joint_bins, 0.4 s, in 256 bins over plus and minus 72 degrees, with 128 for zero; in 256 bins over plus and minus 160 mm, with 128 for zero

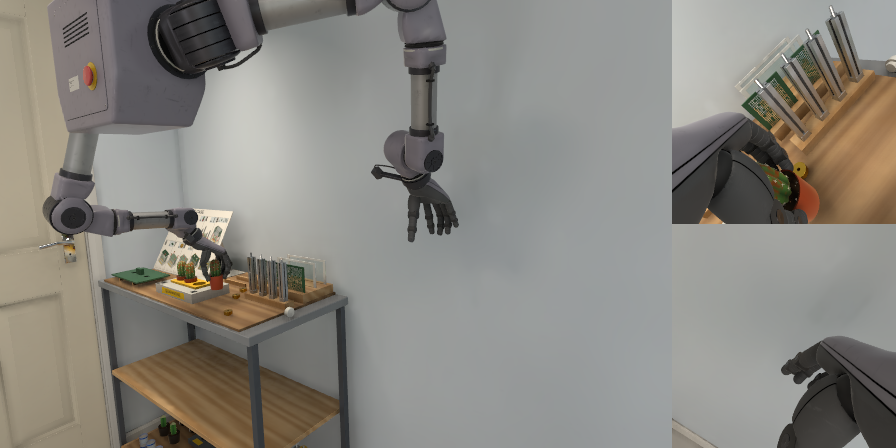R joints -65 130 103 -25 -22 153, 487 -387 280, 0 0 -100, 100 0 0, 96, tips 15 -12 123, 26 105 124, 5 106 125, -16 106 122, -40 102 103. L joints -20 13 106 21 -50 -14, 361 311 100, 0 0 -100, -97 25 0, 38, tips 15 -21 124, 23 -72 125, 5 -75 125, -13 -69 122, -33 -69 109. Torso joints 699. Base. Camera -399 -882 453, 75 65 -14, 65 -76 -4

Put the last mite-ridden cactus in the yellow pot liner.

128 128 128 128 128 128 255 128 128 128 128 128 128 128 128 128 128 128 128 128 128 128 128 149 122 145 135 131 61 128 128 128 128 128 128 128 128 128 128 128 128 128 128 128 128 128 128 128
